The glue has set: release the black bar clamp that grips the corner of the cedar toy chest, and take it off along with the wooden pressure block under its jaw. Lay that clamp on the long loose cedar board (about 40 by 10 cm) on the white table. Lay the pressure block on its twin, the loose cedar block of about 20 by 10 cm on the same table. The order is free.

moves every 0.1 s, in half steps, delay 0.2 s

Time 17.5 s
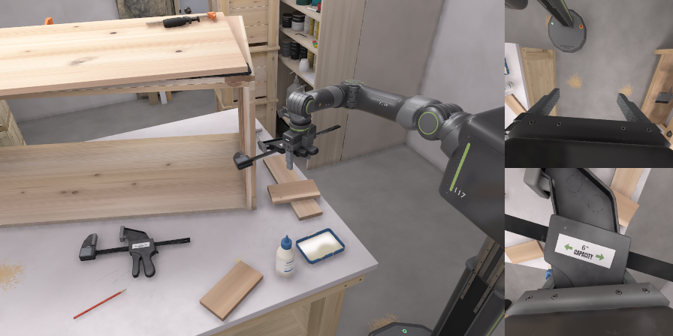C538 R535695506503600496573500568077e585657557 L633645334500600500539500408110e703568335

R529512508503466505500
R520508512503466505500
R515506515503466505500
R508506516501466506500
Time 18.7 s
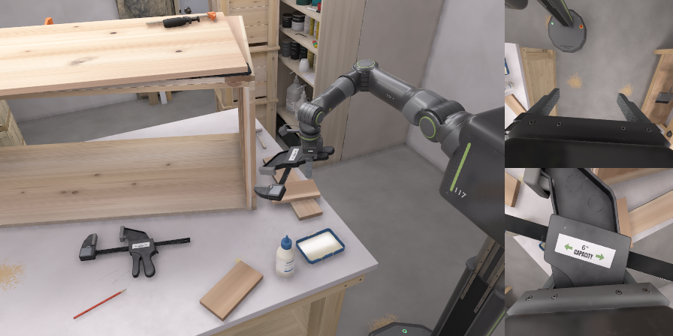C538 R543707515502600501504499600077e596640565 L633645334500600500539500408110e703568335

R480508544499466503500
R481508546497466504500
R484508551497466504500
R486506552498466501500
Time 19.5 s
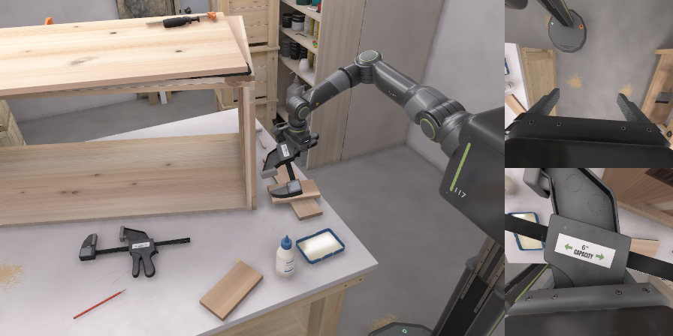C538 R535713539502600501448500585077e598634565 L633645334500600500539500408110e703568335

R493496578497482499500
R495492581496490502500
R499492581
R502490582499506503500
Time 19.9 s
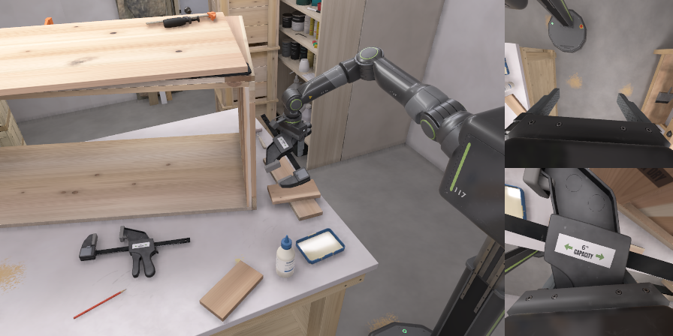C538 R533714553503600501433502574077e598632565 L633645334500600500539500408110e703568335

R506490582499512503500
R511488582499518503500
R517488581499522503500
R523490580499524503500
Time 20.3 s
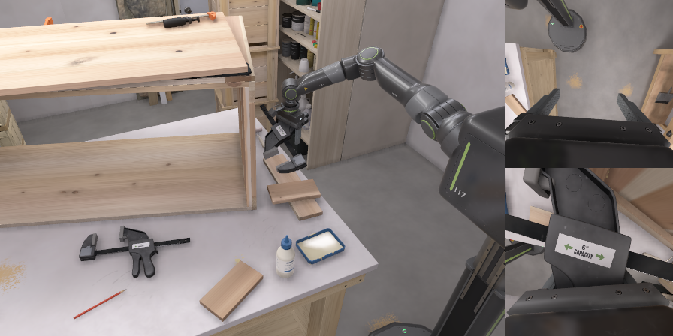C538 R532713572502600500433501574077e599632566 L633645334500600500539500408110e703568334

R527492578499526503500
R532492576499530503500
R538492573496534502500
R541494567496534502500
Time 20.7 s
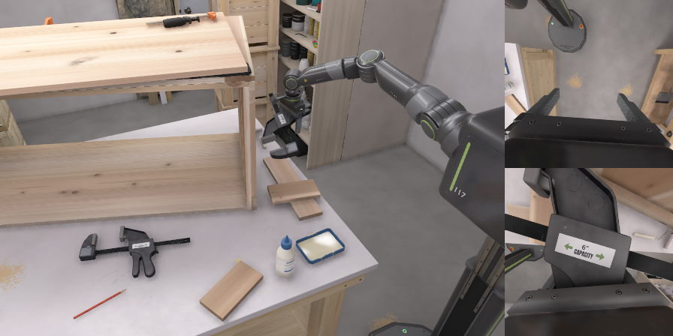C538 R536712593501600501449500586077e601635566 L633645334500600500539500408110e703568334

R541496558499530503500
R535496541499522503500
R523494522498514501500
R513492507498508501500
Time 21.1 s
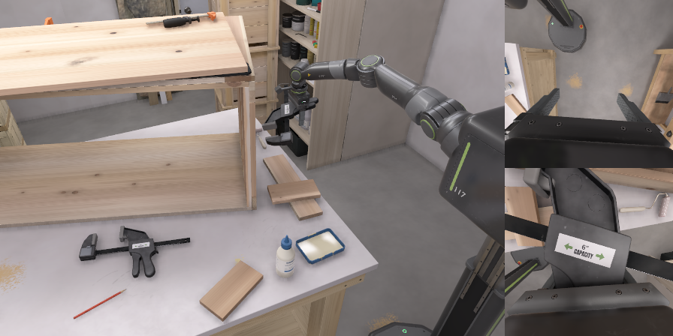C538 R544713609501600501472499596077e602639567 L633645335500600500539500408110e703568334

R505492497497502504500
hold
hold
hold
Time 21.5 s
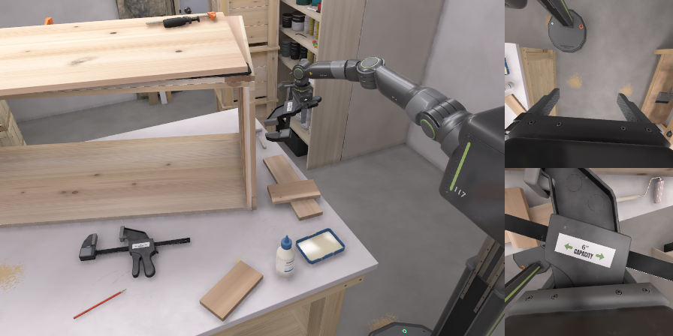C538 R546713613502600501479499598077e602641567 L633645335500600500539500408110e703568334

hold
hold
R502494495
hold
hold
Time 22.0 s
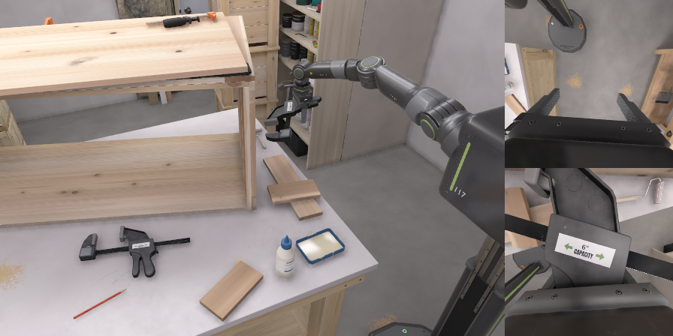C538 R546713612501600501479499598077e602640567 L633645335500600500539500408110e703568334

R504492495
hold
R504496495 L505502497
R504506495e497516499 L505512497e497508506
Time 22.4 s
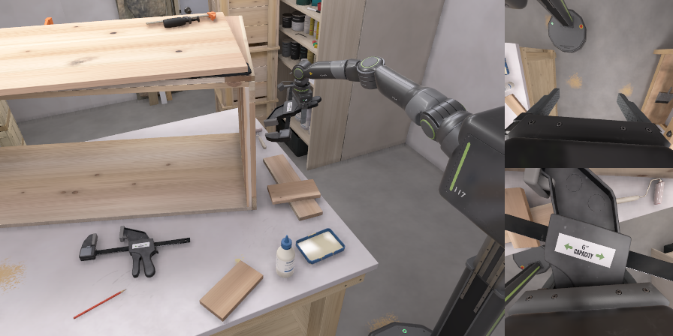C538 R546713612501600501479499598077e602641567 L633645334500600500539500408110e703568334

R504520495e497530499 L505526497e497524506
R503532496e497542499 L505538497e497534506
R503540496e497552499 L505548497e495538503
R503544496e497554499 L505552497e494538501
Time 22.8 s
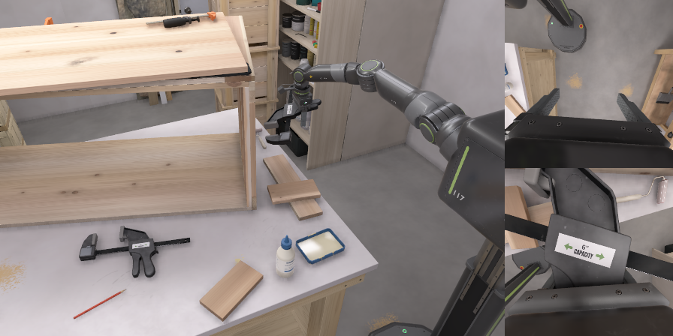C538 R546717612501600501479499598077e602644567 L633650334500600500539500408110e703571334

R503538496e497548499 L505544497e496536505
R504532495e497542499 L505538497e497534508
R505532497e497544499 L505540497e497536506
R505532497e497544499 L505542497e497536506
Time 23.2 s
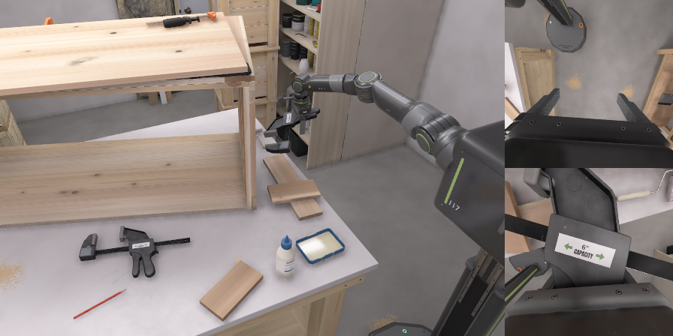C538 R546728612501600501479499598077e602654567 L633660334500600500539500408110e703580333

R503536496e497546499 L505542497e497536506
R502536495e497546499 L505542497e497536506
R503532496e497542499 L505540497e497536508
R503532496e497542499 L505540497e497536506
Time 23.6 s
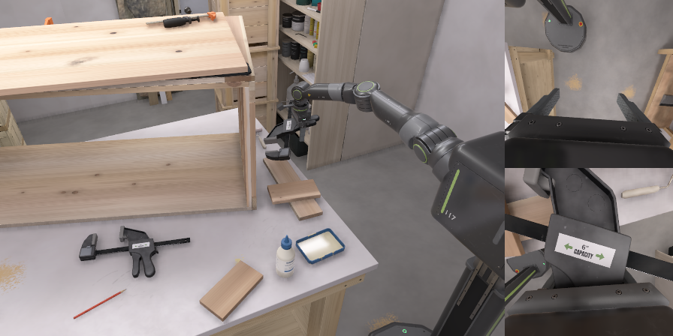C538 R546737612501600501479499598077e602663567 L633669334500600500539500408110e703590333

R504530495e497540499 L505536497e497534508
R504522495e500532500 L505528497e499532512
R503508496 L505514497e499520512
hold
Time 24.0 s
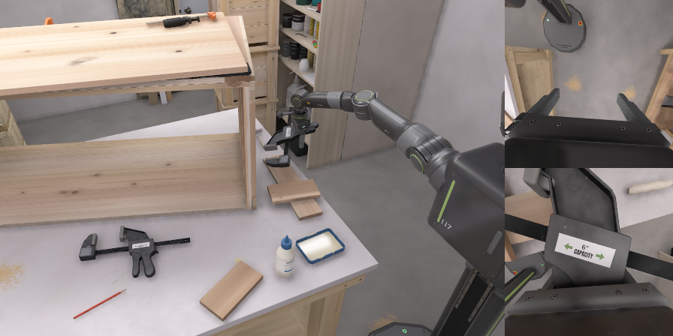C538 R546744612501600501479499598077e602672567 L633677334500600500539500408110e703599333

hold
R504494495
hold
hold
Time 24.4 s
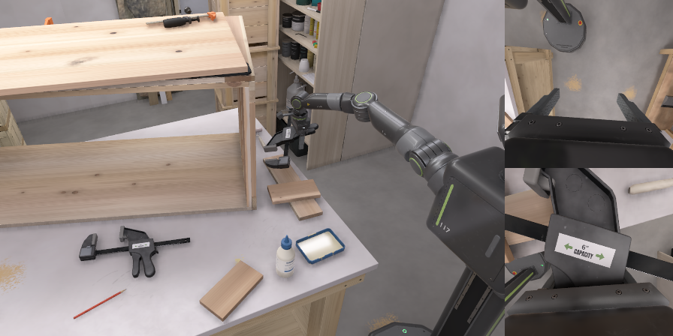C538 R546746612501600501479499598077e602674567 L633679334500600500539500408110e703602334

R504498498
R504506498
R505520497
R506532499
R504538500
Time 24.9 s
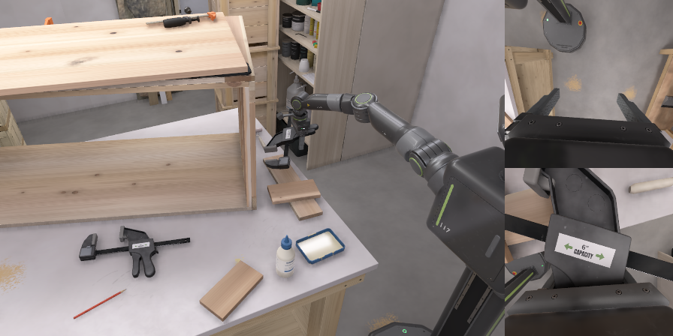C538 R546747612501600501479499598077e602676567 L633679334500600500539500408110e703602334

R504538498
R503534496
R503530496
R504528495
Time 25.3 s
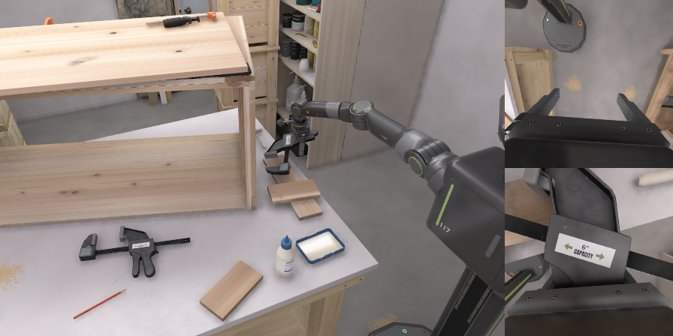C538 R547757613501600501479499598077e601684566 L633679334500600500539500408110e703602334

R504528495
R503526496
R505528497
R504528498
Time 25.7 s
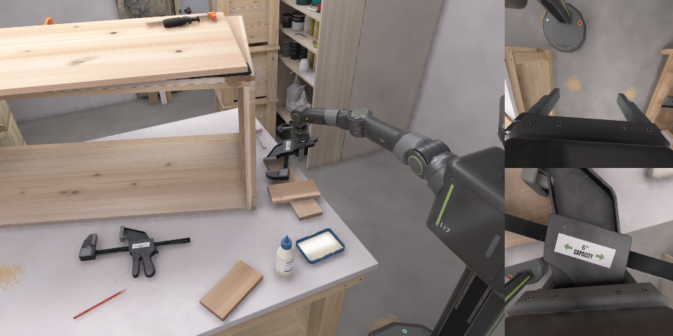C538 R547764613501600501479500598077e599691564 L633679334500600500539500408110e703602334

R504526498
R503520496
R504516495
R503510496
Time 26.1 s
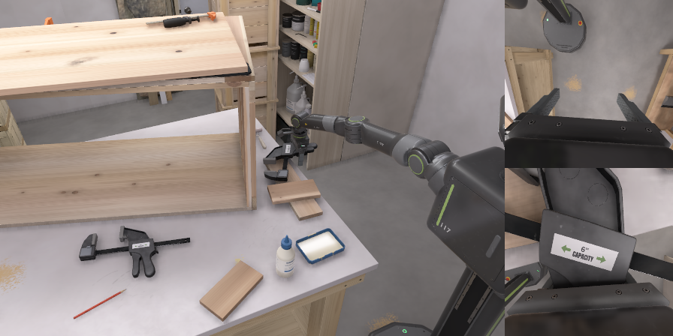C538 R547771613499600500478500598077e595697561 L633679334500600500539500408110e703602335

R505506497
R504502495
hold
hold
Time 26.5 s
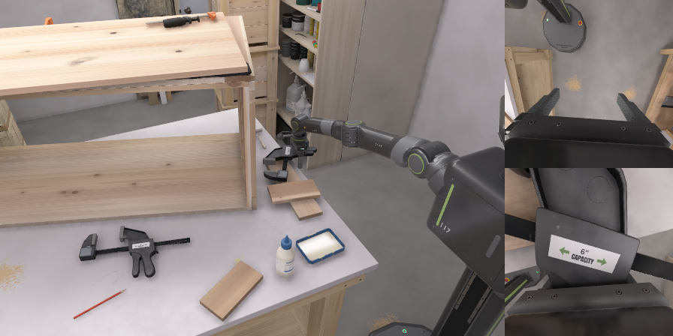C538 R547775613499600500479500598076e592699559 L633679334500600500539500408110e703602334

R504496498
hold
R504498495
R504500495
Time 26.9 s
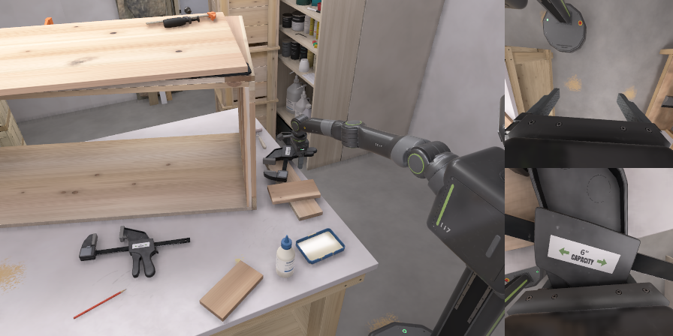C538 R547775613499600500479500598076e592699559 L633679334500600500539500408110e703602335

R506502495502500499534
hold
hold
hold
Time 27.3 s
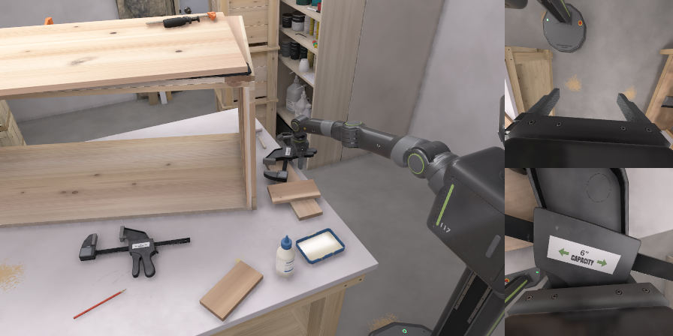C538 R547776613499600500479500598076e593700559 L633679334500600500539500408110e703602335

hold
R504496498
L504500500
hold
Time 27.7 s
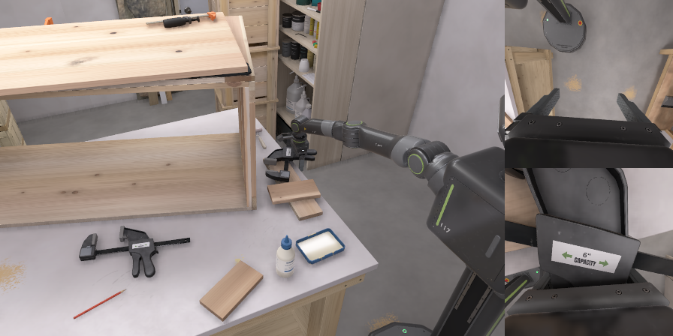C538 R547776612500600500479500598106e594700560 L633679334500600500539500408110e703602334

hold
hold
hold
hold
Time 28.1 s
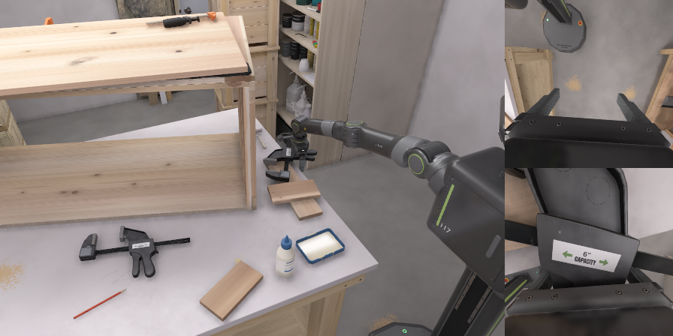C538 R547776612500600500479500598110e594700559 L633679334500600500539500408110e703601335

hold
R504500498
R502502499
hold
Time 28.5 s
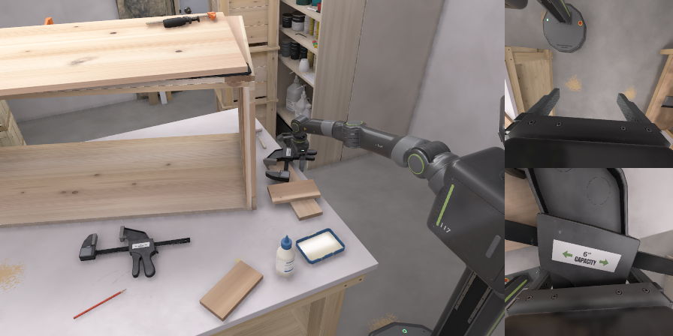C538 R547776612500600500479500598110e594700559 L633679334500600500539500408110e703601335

R503498496
hold
hold
R504492498
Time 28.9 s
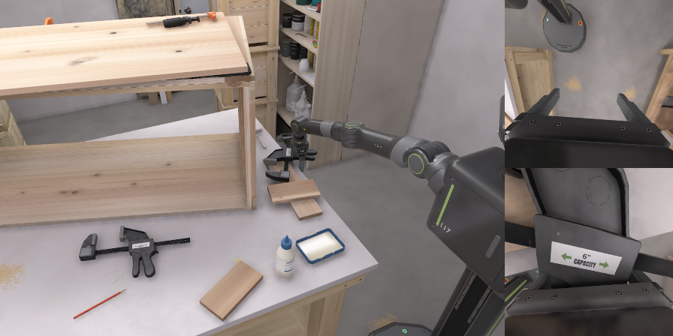C538 R547776612500600500479500598110e593700559 L633679334500600500539500408110e703601335

R504486498
R504476498
R503464496
R504452495
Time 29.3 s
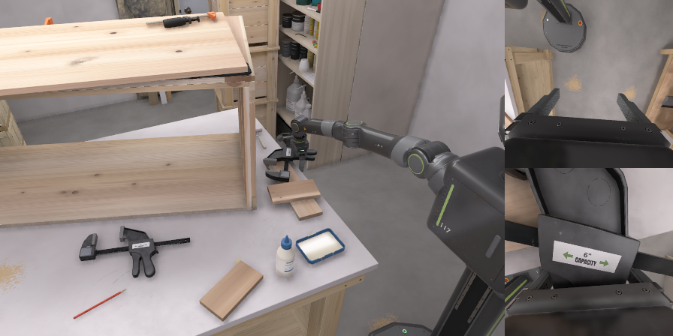C538 R547775612500600500479500598110e594699560 L633679334500600500539500408110e703601335

R504444495
R504436495
R503430496
R502430486500500496500
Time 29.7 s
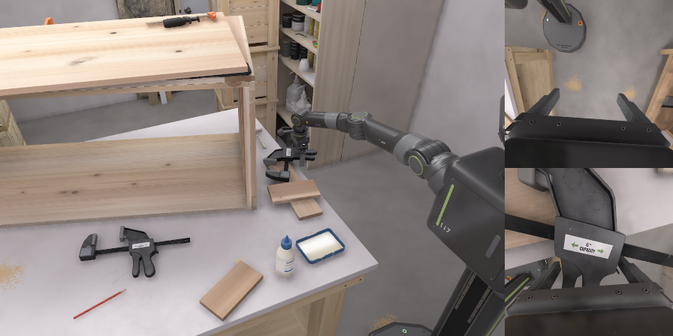C538 R547766612500600501479499598110e600692564 L633679334500600500539500408110e703601335

R499436467502500490500
R499448442502498483500
R500464417501498477500
R501480402501500475500
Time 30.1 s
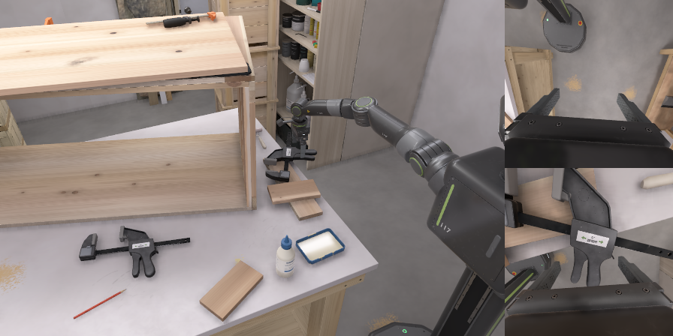C538 R546752609504600501479499598110e603677567 L633679334500600500539500408110e703601335

R503490397500502478500
R502494395499502480500
R502492395501500484500
R503492397501500488500
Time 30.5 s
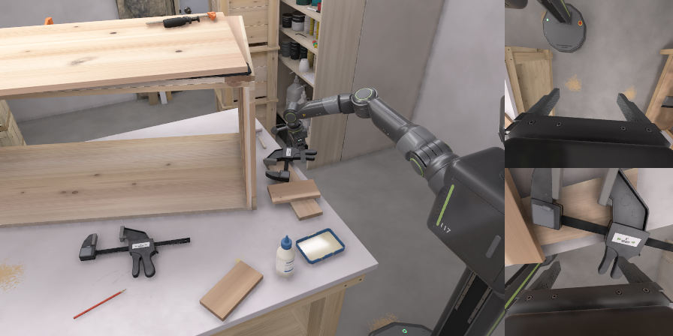C538 R546747588521598502479502598110e601670566 L633679334500600500539500408110e703601335

R501488398503500494500
R501486398503500501500
R501486402503502505500
R503488422501502506500
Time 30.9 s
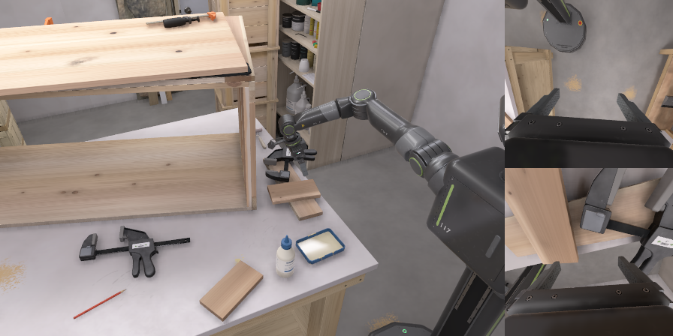C538 R545745566530595504479502598110e599671566 L633679334500600500539500408110e703601335

R502490447499502507500
R503494471
hold
R504498498498500501500
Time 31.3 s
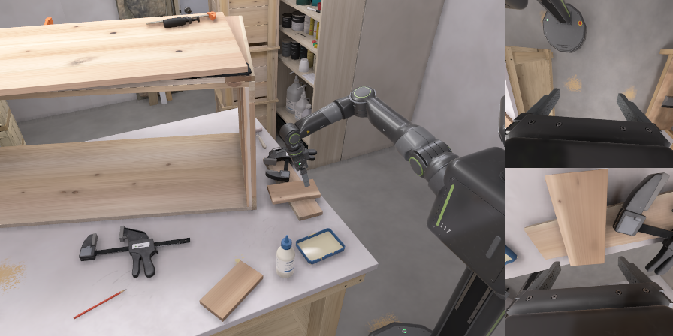C538 R545743549526596506480499598110e597667565 L633679334500600500539500408110e703601335

hold
hold
hold
R504504500
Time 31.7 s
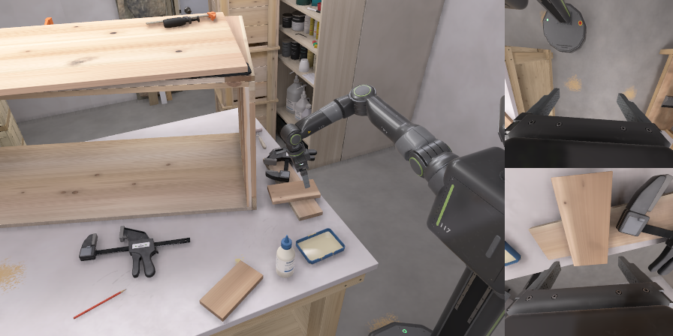C538 R545743547526597505480500598110e597666565 L633679335500600500539500408110e703601335

R507514501
R512528501
R514538502
R515542503
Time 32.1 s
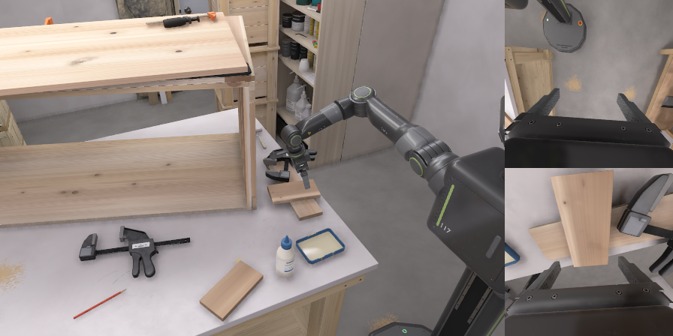C538 R546745547526596505480500598110e598669565 L633679334500600500539500408110e703601335

R515540503
R514534502
R512530501
R509524500
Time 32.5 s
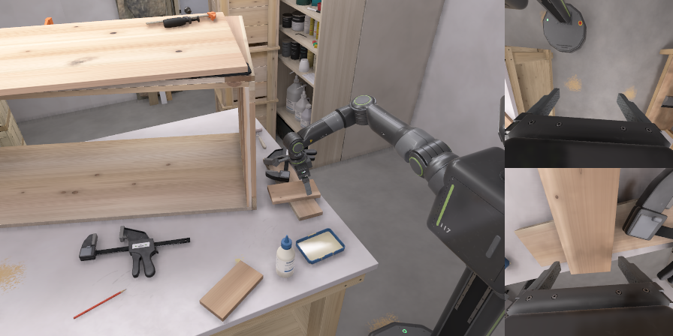C538 R548754548526596505480500598110e600678566 L633679334500600500539500408110e703601335

R509520500
R507514501
R506508499
R504502498498500501500
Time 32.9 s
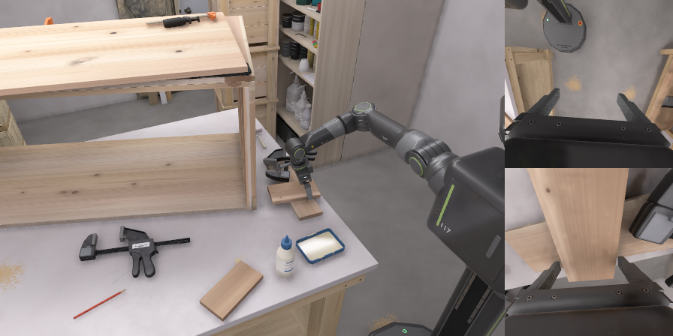C538 R550760548526597505480500598110e602685567 L633679334500600500539500408110e703601335

hold
hold
R504498500501500502460
R504498500501500502460
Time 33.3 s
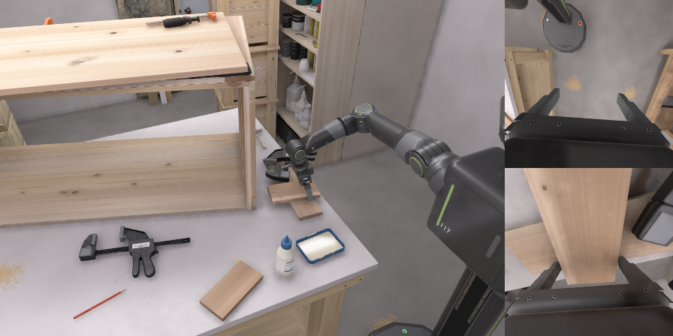C538 R550762548525597504480501598110e603686567 L633679334500600500539500408110e703601335

R502496499500500500460
hold
hold
R504498500500500500460
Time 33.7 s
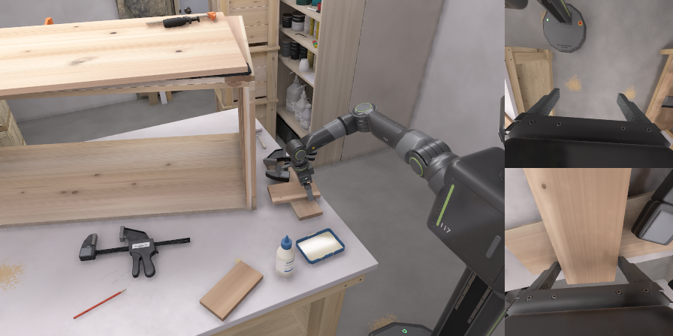C538 R550761549525597505480500598110e603686567 L633679334500600500539500408110e703601335

R504498500500500500490
R504498498500500500490
R504498498500500500490
hold
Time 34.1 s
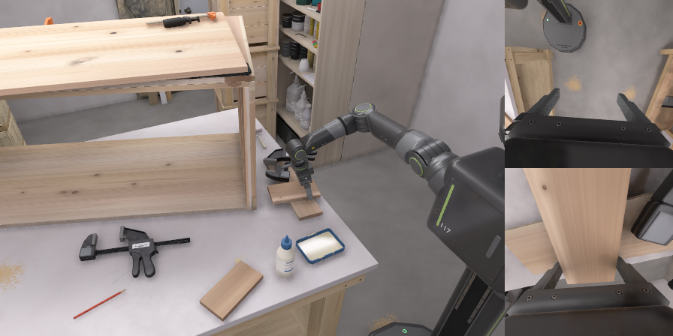C538 R550761548525597505480501598099e603685567 L633679334500600500539500408110e703601335

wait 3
R504490498
R504478495
R503462492
R504450482500504500500
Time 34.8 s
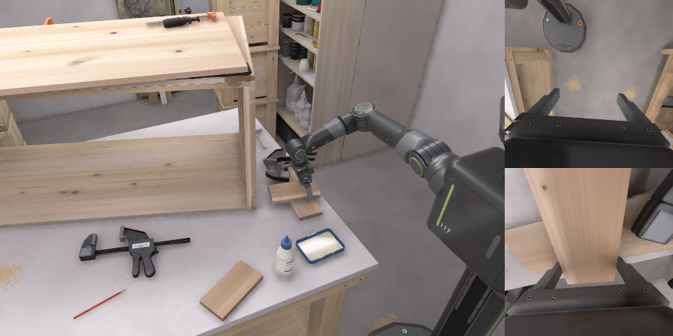C538 R550760548526597505480501598099e603685567 L633679334500600500539500408110e703601335

R504458460498512501500
R501472436496522500500
R494488415495534498500
R487498401496540500500
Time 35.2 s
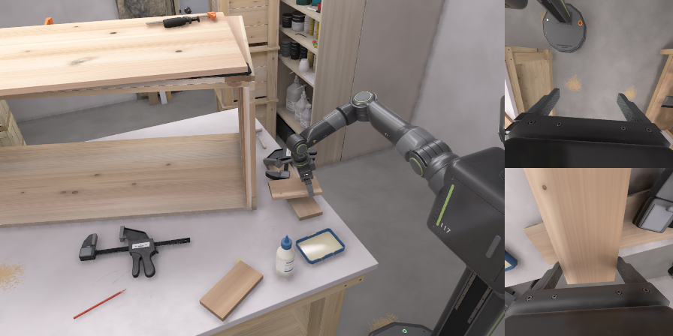C538 R550752542526597502486501599099e600673567 L633679334500600500539500408110e703601335

R479502394498542501500
R470498394498544501500
R461496394501548502500
R455494400501550502500
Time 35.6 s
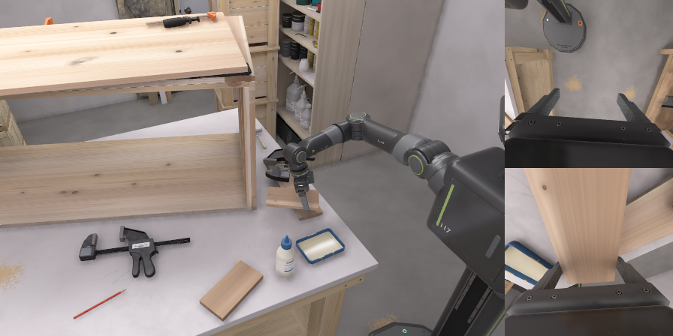C538 R547752523526596493513503599099e597693563 L633679335500600500539500408110e703601335

R447494406501554502500
R437496413500556500500
R430500421500558500500
R423502429500560500500
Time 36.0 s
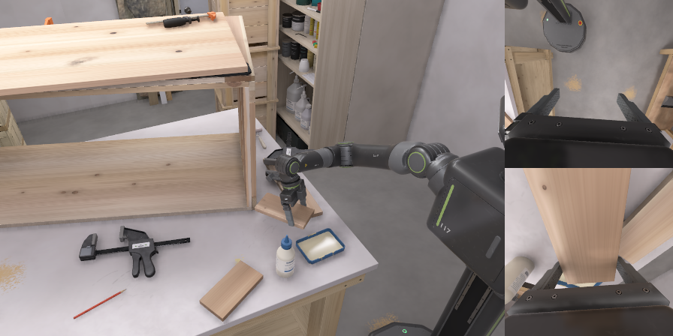C538 R535751499520597484554503584099e585715548 L633679334500600500539500408110e703601335

R417502435499558498500
R413500437499556498500
R411498440500556500500
R411496440500554500500
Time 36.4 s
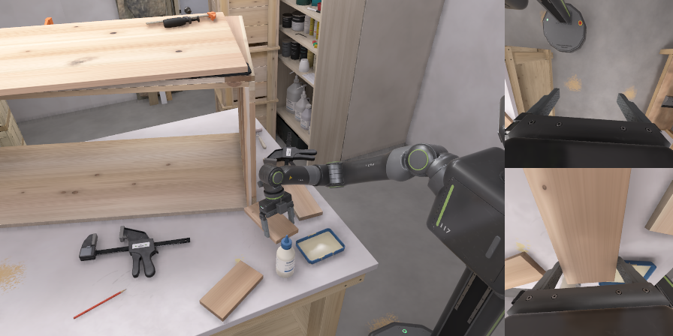C538 R517752483514596476585501553099e573724528 L633679334500600500539500408110e703601335

R412494439500552500500
R413492437502550499500
R418492432502550499500
R424490427503550501500
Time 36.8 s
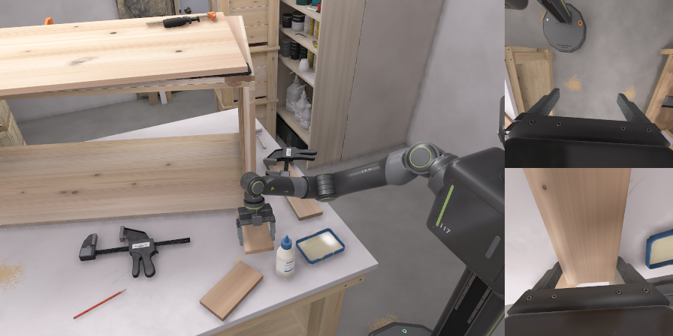C538 R497752469505596472599499515099e561723510 L633679334500600500539500408110e703602335

R430490421504548500500
R439490417504546500500
R450492411505546502500
R459494408504546503500
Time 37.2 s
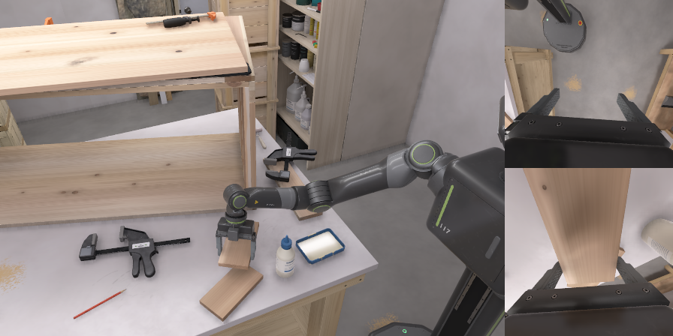C538 R480750452497596474598497478099e552715489 L633679334500600500539500408110e704602335

R472496406502544504500
R482498413500538504500
R489500436500528504500
R495498460499518503500
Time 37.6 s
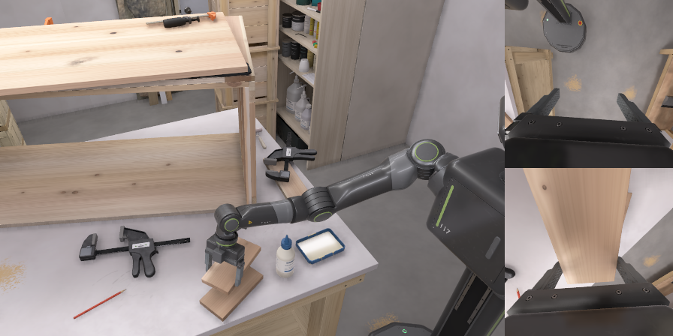C538 R472750430488597479585499447099e548705469 L633679334500600500539500408110e704602335

R501498484498510501500
hold
hold
hold
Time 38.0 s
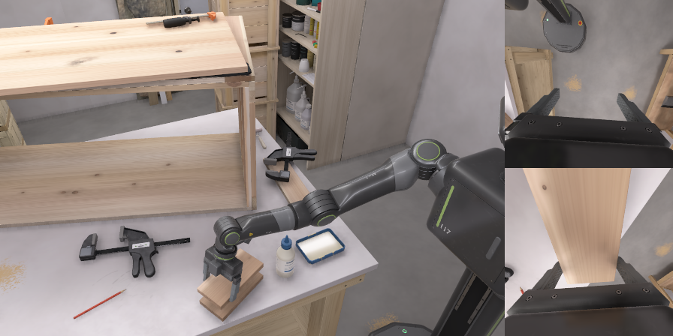C538 R470750422484597480578500437099e548700461 L633679334500600500539500408110e704602335

hold
hold
R506496503
R505498506
R505498506
